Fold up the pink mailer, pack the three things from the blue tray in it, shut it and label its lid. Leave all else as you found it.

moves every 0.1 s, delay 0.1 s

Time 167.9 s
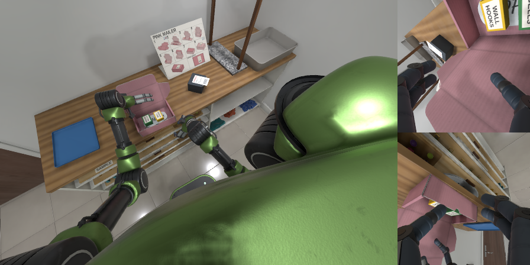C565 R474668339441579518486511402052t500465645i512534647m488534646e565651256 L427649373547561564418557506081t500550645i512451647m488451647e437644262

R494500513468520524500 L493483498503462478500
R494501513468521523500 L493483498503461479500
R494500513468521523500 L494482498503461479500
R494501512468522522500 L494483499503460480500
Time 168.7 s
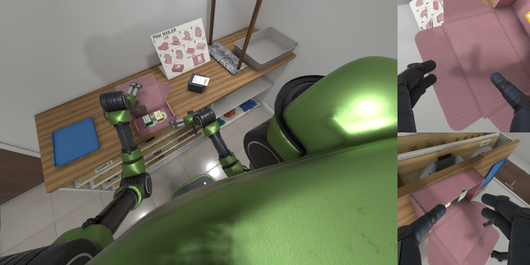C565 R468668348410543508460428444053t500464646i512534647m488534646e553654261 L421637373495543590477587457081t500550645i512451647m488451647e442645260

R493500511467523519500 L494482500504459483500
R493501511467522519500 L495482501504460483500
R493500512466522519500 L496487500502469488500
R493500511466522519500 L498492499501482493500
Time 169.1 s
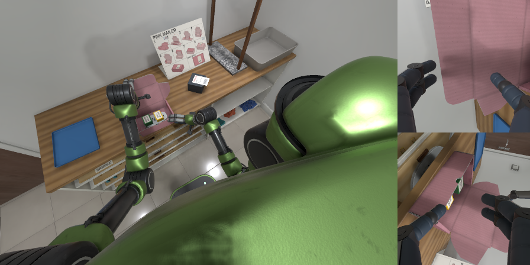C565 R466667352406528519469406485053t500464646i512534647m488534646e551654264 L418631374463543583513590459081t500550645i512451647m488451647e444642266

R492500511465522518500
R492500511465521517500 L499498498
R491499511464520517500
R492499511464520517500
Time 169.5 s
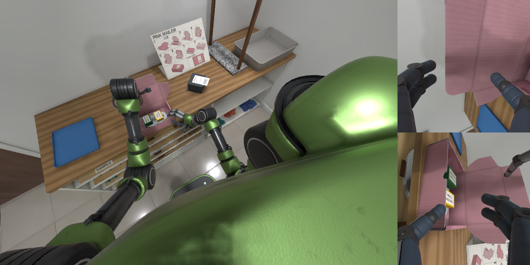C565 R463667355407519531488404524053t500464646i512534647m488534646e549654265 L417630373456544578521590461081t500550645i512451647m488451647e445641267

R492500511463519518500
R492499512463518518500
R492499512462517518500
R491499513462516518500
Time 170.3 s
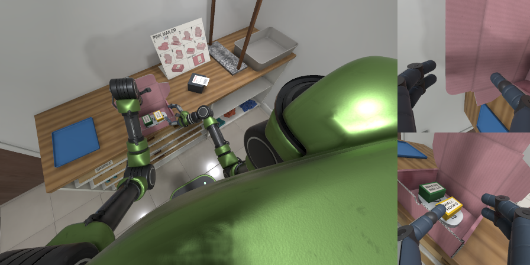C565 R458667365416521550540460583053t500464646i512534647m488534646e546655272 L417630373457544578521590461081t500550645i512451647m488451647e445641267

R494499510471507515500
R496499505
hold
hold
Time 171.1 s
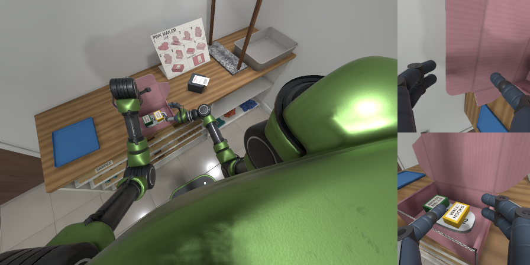C565 R455668369417524550551500586053t500464646i512534647m488534646e545655276 L416630376456544578521590461077t500547645i512453647m488453647e444640269

R500515502 L487500525t500495500i500505500m500505500
R500514501 L489504521t500495500i500505500m500505500
R501512500 L492508514t500495500i500505500m500505500
R501510499 L495513507t500495500i500505500m500505500
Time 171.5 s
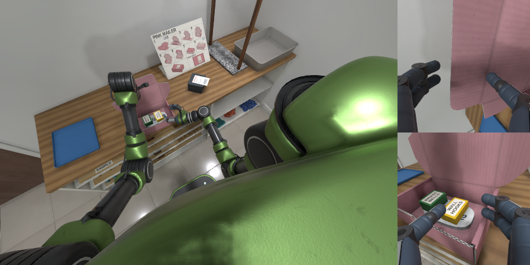C565 R455673369417524550551500586053t500464646i512534647m488534646e544655276 L413631382456544578521590461067t500542645i512458647m488458647e443637273

R501509499 L498515502502500500500t500495500i500505500m500505500
R500506499 L501513498506500504500t500495500i500505500m500505500
L502508496511501507500t500495500i500505500m500505500
Rm500501501 L503504495514501511500t500495500i500505500m500505500
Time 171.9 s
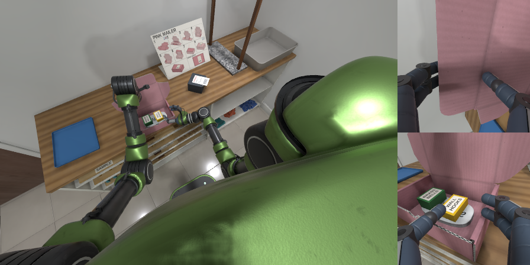C565 R456675369417524550551500586052t500464646i512534647m488534646e544655277 L412636384455539581518592466054t500535645i512464647m488464647e443640270

L502502495516501512500t500495500i500505500m500505500
L502502496517500513500i500500499m500499500
L501503496517501513500t500495500m500499500
L501503496517501513500
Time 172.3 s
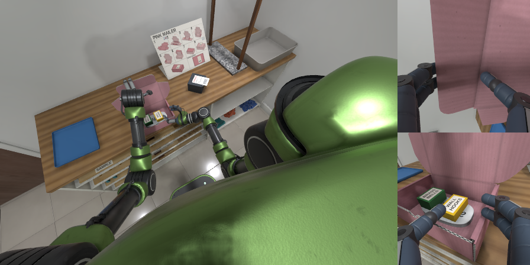C565 R455675370417524550551499586052t500464646i512534647m488534647e544655277 L413636383452518586505598482052t500533645i512464647m488464647e446645260

Rm500502501 L501503496518501513500t500495500
L501504496518500513500t500495500i500500501
L501505496518500513500
Rm500502500 L501505496518500513500t500495500
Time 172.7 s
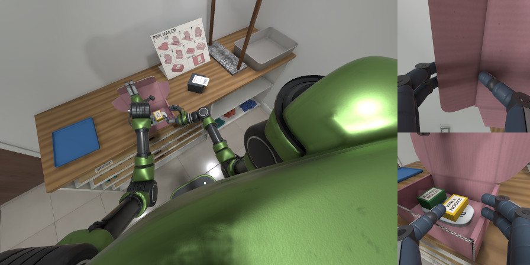C565 R455675370417524550551499586053t500464646i512534647m488534647e544655277 L413637382451495587492600501050t500530645i512461647m488463647e447649251

R500503499m500502500 L501506497518499513500t500495500i500500499m500501499
L502507497518499513500
Rm500502500 L502508497518499513500t500496500m500501499
L502509497518499513500t500496501
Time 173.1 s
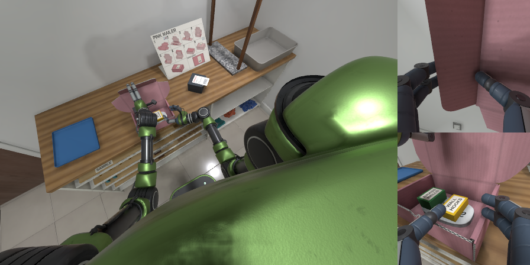C565 R455675370417524550551499586053t500464646i512534647m488534647e544655278 L413639381453472584478596519046t500525645i512460647m488462647e448651246

L501512498517499513500t500496501i500501500m500501500
Rm500502500 L501520500513499513500t500496501i500501500m500501500
L500528502509498511500t500500499i500501500
L501529502t500494497i500509499m500509499
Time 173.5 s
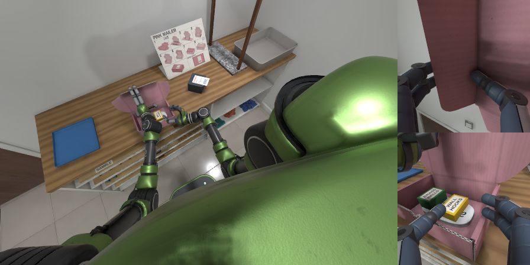C565 R455675370417524550551499586053t500464646i512534647m488535646e544655278 L413643380457453577465587534045t500520645i512455647m488459647e448651246

L501524502502499504500t500486494i500518498m500516498
L501518501t500482492i500522497m500520497
L500515500t500487494i500517498
Rm500502501 L499511499t500490496i500516497m500515497
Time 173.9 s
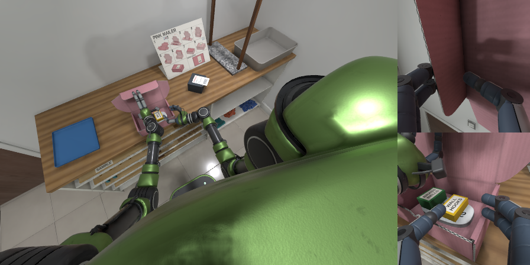C565 R455675370417524550551499586053t500464646i512534647m488534646e544655278 L414649381458450576462585535018t500505639i512468645m488472645e448651247

Lt500493499i500514498m500513498
Lt500494500i500512498m500511498
Lt500495500i500511498m500510498
Lt500495499i500511497m500509497
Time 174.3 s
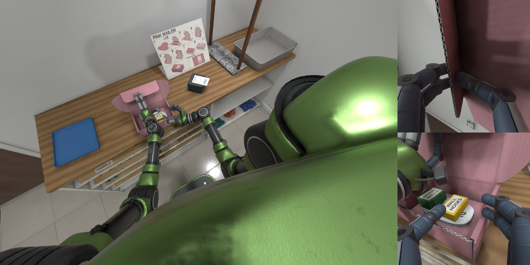C565 R455675370417523550551499586053t500464646i512534647m488534647e544655278 L414651381459450576461585535000t500496637i512478645m488482644e448651247

Lt500494498i500511497m500510497
Lt500494498i500511497
Lt500494498i500512497m500510497
Rt500492500i500508500m500512500 Lt500497499i500506499m500505499
Ri500509500m500514500 Lt500500499i500500499m500500499
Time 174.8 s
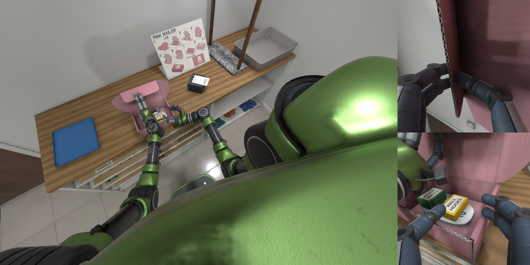C565 R455675370417524550551499586053t500464646i512534647m488534647e544655278 L414651381459450576461585535000t500495638i512478645m488482645e448651247

Ri500507500m500515500 Lt500502499i500499499m500499499
Rm500515500 Lt500504500i500498499m500498499
Rm500511499 Lt500505501i500498500m500498500
Rm500499500 Lt500516504i500493501m500493501
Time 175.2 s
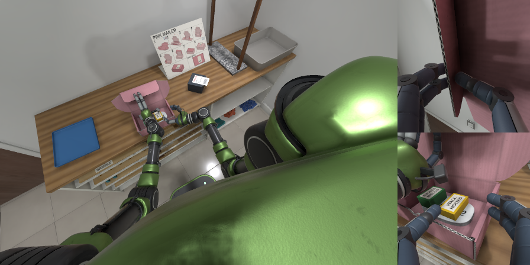C565 R455676369417524550551500586071t500457646i512542647m488548647e544655277 L414651381458450576461585535005t500498638i512474645m488478645e448651247

Rm500494500 Lt500530506i500483501m500482501
Rm500493500 Lt500537506i500472500m500471500
Lt500530504i500473499m500471499
Lt500520502i500479498m500478498
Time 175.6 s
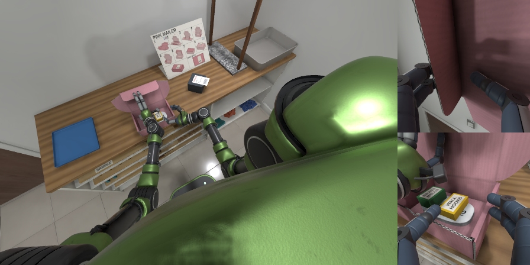C565 R456676369417524550551500586069t500457646i512542647m488544646e544655277 L414651381458450576461585535058t500528644i512451647m488455646e448651247

Lt500516501i500488498m500497500
Lt500513500i500502500m500508501
Lt500511499i500512501m500513501
Li500516502m500511501
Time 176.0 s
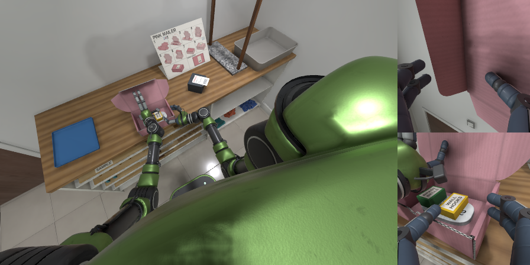C565 R455676369417524550551500586069t500457646i512542647m488544646e544655277 L414651380458450576461585535084t500543646i512437645m488445646e448651247

Li500514501m500508500
Li500510500m500504500
Lt500502500i500506500
Lt500501500
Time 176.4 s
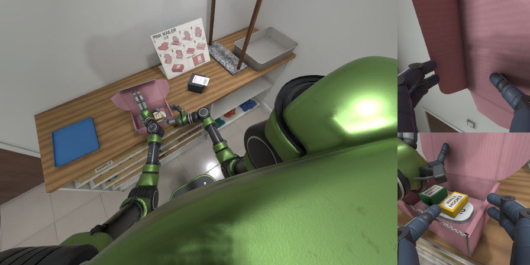C565 R455676369417524550551500586069t500457646i512542647m488543646e544655277 L414651380458450576461585535075t500548645i512455646m488457646e448651247

Lt500500501
Lt500499500
R500497499 L501498497t500498500
R500493498 L504494493t500498500
R501489498 L507492485499501498500t500498500
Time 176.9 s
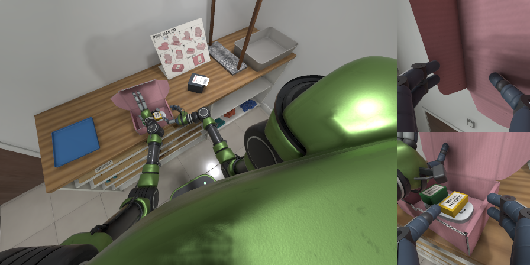C565 R456676369417524550551500586069t500457646i512542647m488543646e544655277 L414651380458450576461585535072t500547645i512457647m488457646e448651246

R501487497 L511492475497503495500t500498501
R501487497 L514493466496506491500
R501487496 L516495459494507488500t500499500
R504486499 L517495456494508486500
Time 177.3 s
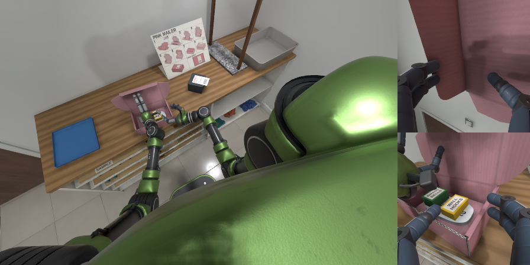C565 R456672369417524550552500586069t500457646i512542647m488543646e545655276 L417649372458456579468589533070t500545646i512457647m488457646e449653234

R508484505500499500500 L517495455493509485500
R513483510 L511495459492505480500
R515482514499498499500 L499495465490498472500
R515483515 L487495472488491464500
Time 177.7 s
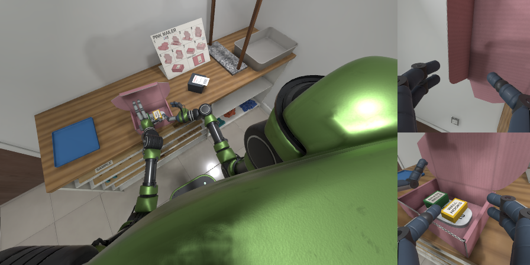C565 R458667371416524549551500586069t500457646i512542647m488543646e544655278 L422648359456471585488596527070t500544645i512457647m488457646e449655220

R514482517499498499500 L480496475486489459500
R511483519 L476496478486490456500
R508484521499499499500 L473497479487493454500
R504485523499499498500 L470498484490496453500
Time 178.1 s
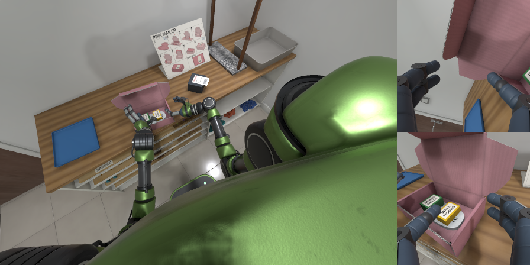C565 R463661377416526547549501587069t500457646i512542647m488543646e543654284 L415648351442508581531594513070t500544645i512457647m488457646e449655222

R501487524 L467500491493500453500
R498489525500498498500 L465502500497503453500
R496490525 L464504508501507453500
R495490526500498498500 L464506514506510454500
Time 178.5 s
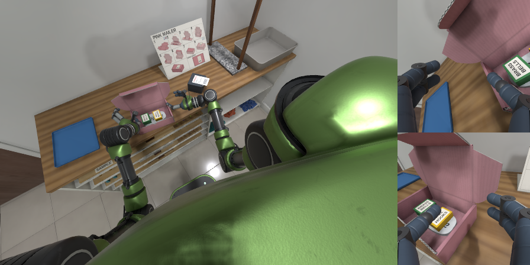C565 R463658384416528546548501588069t500457646i512542647m488543646e541653291 L406649348452539579570571507070t500544645i512457647m488457646e446654230

R495490525 L465507517511513455500
R495490525499499498500 L465507518516515457500
R495491525499499498500 L465508519522516460500
R496492521 L470506515521513469500
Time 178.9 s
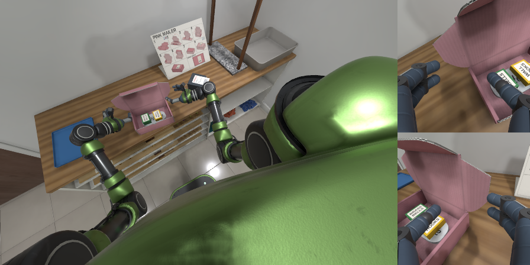C565 R461655393415530544546500589069t500457646i512542647m488543646e538650302 L394653354491546588598522499070t500544645i512457647m488457646e431650242

L481503509515508481500
R499497505 L492499503
L499498500503501497500
hold
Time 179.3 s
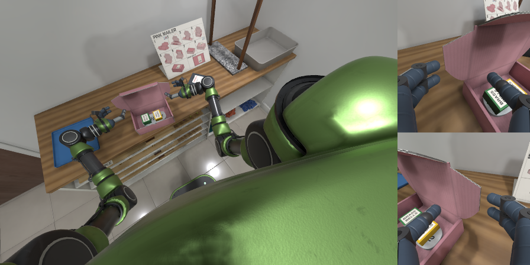C565 R461654397415531543546500589069t500457646i512542647m488543646e538648306 L388654357508532594600501491070t500544645i512457647m488457646e426648244

hold
hold
hold
hold
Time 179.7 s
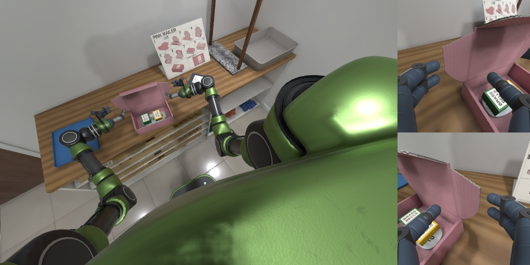C565 R460653398415531543546500589069t500457646i512542647m488543646e537648306 L388654358509531595600500491070t500544645i512457647m488457646e425648245

hold
L502499499
hold
hold
hold
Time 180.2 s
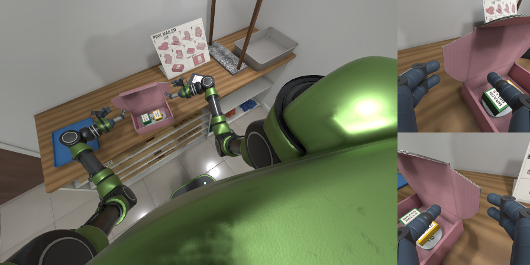C565 R460653398415531543546500589069t500457646i512542647m488543646e537648306 L388654358509531595600500491070t500544645i512457647m488457646e425648244

R495499505500501500500t500504500i500496500m500496500 L497499510500501500500t500496500i500504500m500504500
R489499511500503500500t500505500i500495500m500495500 L493499520500503500500t500495500i500505500m500505500
R484499516500504500500t500505500i500495500m500495500 L490499529500504500500t500495500i500505500m500505500
R482500517500505500500t500505500i500495500m500495500 L489499531500504500500t500495500i500505500m500505500
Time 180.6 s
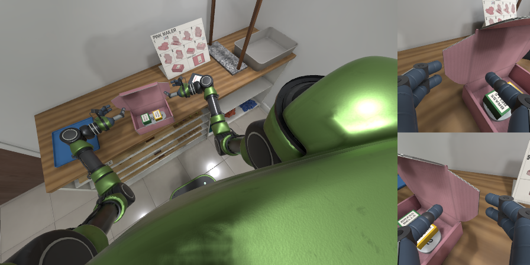C565 R457653401416531545548500588061t500461646i512538647m488539646e536647308 L386654363511531594599500489062t500540645i512461647m488461646e421645249

R482500513500504500500t500505500i500495500m500495500 L492499530500504500500t500495500i500505500m500505500
R483499506500503500500t500505500i500495500m500495500 L497499526t500495500i500505500m500505500
R484499500t500505500i500495500m500495500 L506499521500502500500t500495500i500505500m500505500
R486498496500502500500t500505500i500495500m500495500 L512499514500500501500t500495500i500505500m500505500
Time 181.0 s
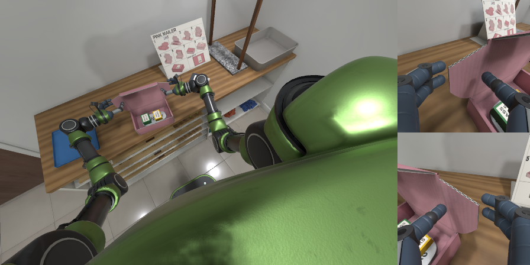C565 R452654404418531548551500586050t500467646i512533647m488534646e534646310 L385654372515531594599499485051t500534645i512467647m488466646e417640257

R491499493500506500500t500505500i500495500m500495500 L513498506500495501500t500495500i500505500m500505500
R497499491500510500500t500505500i500495500m500495500 L510499498500490500500t500495500i500505500m500505500
R501499491500514500500t500505500i500495500m500495500 L507499494500486500500t500495500i500505500m500505500
R502498492500515500500t500505500i500495500m500495500 L504499493500485500500t500495500i500505500m500505500
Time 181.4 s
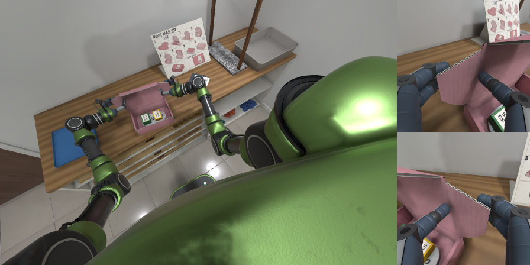C565 R450654402422532554557500582040t500472646i512528647m488529646e534647307 L388654373509531595600500491040t500529645i512471647m488471647e419641256

R503499494501516500500t500505500i500495500m500495500 L504499494500484500500t500495500i500505500m500505500
R502499494501516500500t500506500i500495500m500501500 L503499495500484500500t500495500i500505500m500499500
R502499494500516501500t500506500i500495500 L504499494501484500500t500495500i500505500m500499500
R502499493500516501500t500506500i500498500 L504499494501484500500t500495500i500505500
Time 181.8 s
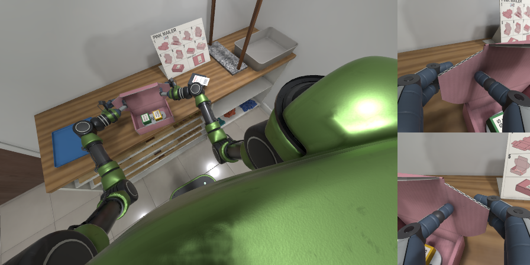C565 R450653401433531567570500571031t500477646i512522647m488527647e535650299 L388654372492532594600500509032t500524646i512477647m488473647e426646250

R502499492500516500500t500506500i500500499 L506499493501484500500t500495500i500500499
R501499491501517500500t500507500 L506499493500484500500t500494500i500499500
R501499490501517500500t500504498i500496499m500497499 L508499493500484500500t500496498i500504499m500503499
R500499489500516500500t500510495i500491498m500492498 L509498493500484500500t500491496i500510498m500509498
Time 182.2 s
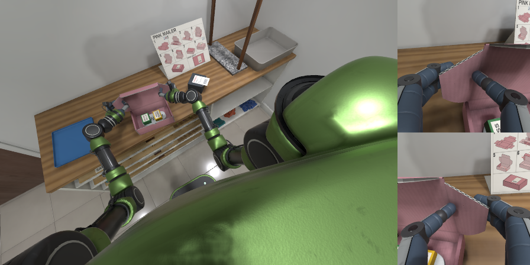C565 R451653398448531579583500555029t500480647i512523646m488528647e537653290 L390654370473532591596500528028t500521646i512478647m488472647e434650243

R498498485500514500500t500516493i500487497m500488497 L513498492501486500500t500485493i500514496m500513496
R494498481500511500500t500515494i500487496m500487497 L519498492501488500500t500487495m500513497
R487498478t500510496i500489497 L526498496t500490497i500510497m500510498
R482499478t500506498i500492498m500491498 L529499500i500507498m500508498
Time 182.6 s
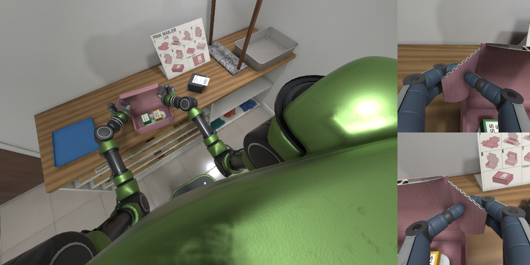C565 R450653394459531586590500543004t500495640i512512644m488520645e538654285 L394653368461531587591500542004t500506640i512489644m488482645e440652237

R484499484t500503500i500492498m500491498 L523499502t500496499i500507498m500508498
R489499490t500503500 Lt500497499i500508498m500509498
R494499494500500500500t500503500i500490497m500492498 Li500510497
Rt500504499i500489496m500493498 L505500500t500498500m500508498
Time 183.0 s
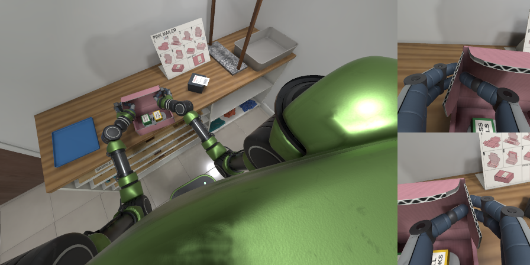C565 R446653390460531586591500542000t500498640i512514646m488516644e538654284 L399653368459531586590500543000t500502639i512487645m488484645e442653236

Ri500487496 Lt500498500i500512496
Rt500504498m500493498 Lt500497499m500507498
Ri500486495 Li500513496
R500501493 L506501496t500497499m500508498
R504503485 L510503488
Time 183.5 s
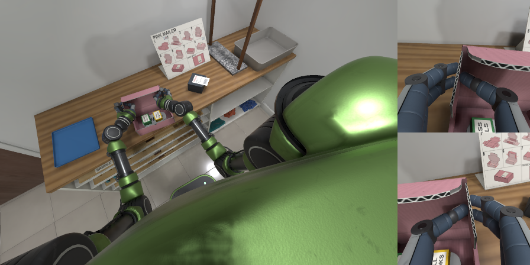C565 R446653390460531586591500542000t500499640i512514646m488515645e538654283 L399653368459531586590499543000t500502640i512487646m488485645e442653235

R506506479502495501500 L513506482502504501500
R508508477507490504500 L513509480506510503500
R508512478510485506500 L512512480510515504500t500496498
R509516479512483507500 L511516480512517505500m500507497
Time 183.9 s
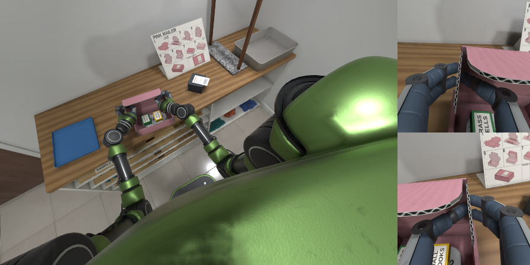C565 R448655385455526585589500547000t500499640i512515646m488515645e543654278 L402655363463527589592500538000t500502640i512486646m488486646e444654230

R509519479511483507500 L510520480513517504500
R509522480511483508500i500485495 L510523480513516503500
R508525481510484508500 L510525481513516502500
R508527482510485508500t500505498m500493498 L509527482513515502500i500514495
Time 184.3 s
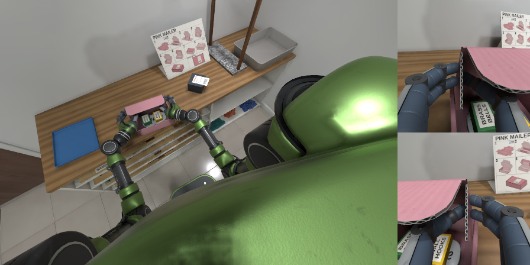C565 R451660379439511578579500561000t500498641i512515646m488515645e546655273 L404660357478511597598500522000t500502641i512486646m488485646e445654226

R505523486508488507500 L507524486510512501500
R502515491 L505516492506508501500
Rt500506497 Lt500494497i500512496
Ri500487496
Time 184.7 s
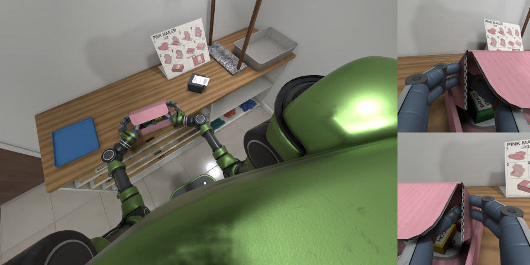C565 R454666375430500572572499570000t500497642i512514646m488515645e547655272 L406666353489500599599500511000t500504641i512487646m488486645e445654226

L503502501m500506498
Rt500507496 Lt500493496
Lt500495497i500509497m500505498
Lt500498499i500503499m500502499
Lt500501500i500499500m500499500
Lt500502500i500498500m500498500
Lt500504500i500498500m500498500
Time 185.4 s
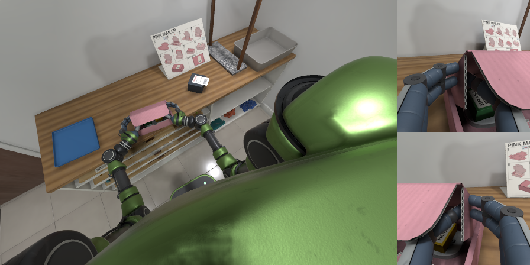C565 R454666375430500571571500570000t500497641i512514646m488516645e546655272 L406666352490500600600500510003t500504641i512484646m488483646e445654226

Lt500505501i500498500m500497500
Lt500518503i500489500m500487500
Lt500527504i500479500m500476500
Lt500532503i500468498m500470500
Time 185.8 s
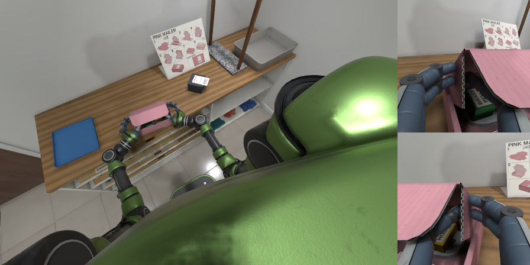C565 R453666374430500571571500570000t500497642i512513646m488515645e546655272 L407667353491501600600500509023t500516643i512476647m488475646e445654226

Lt500529501i500476499m500476500
Li500487500m500489500
Li500497501m500498500
hold
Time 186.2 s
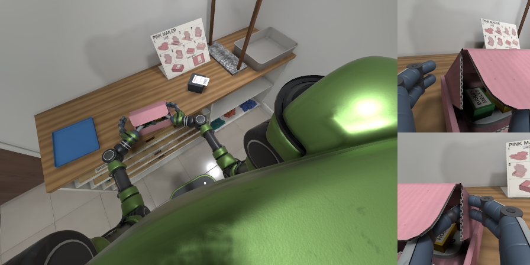C565 R453666374430500571571500570000t500497642i512513646m488515645e547655272 L407667353491501600600500509079t500547646i512451646m488449646e445654226

Rt500509495i500489497m500495498
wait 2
L501500498
L504500491
L508500483
L510500476
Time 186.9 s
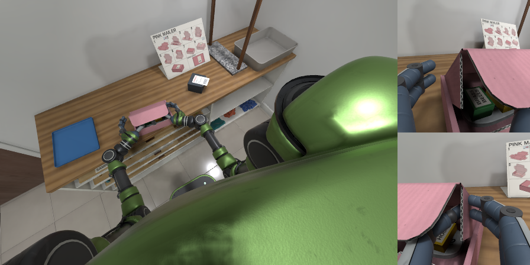C565 R453666374430500571571500570000t500497642i512513646m488515645e547655272 L407667352491501600600500509082t500550645i512451647m488450646e445654226

L511500471498501500500
L512498464494502501500
L513494460490503502500
L516483464485507503500
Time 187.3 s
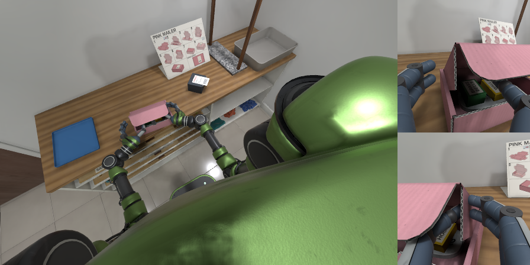C565 R453666374430500571571500570000t500497642i512514646m488515645e547655272 L411667342492504600600501508082t500550645i512451647m488450646e452655216

L518472474481510503500
L518462489479513504500
L518458501479515504500
L519459512480516505500
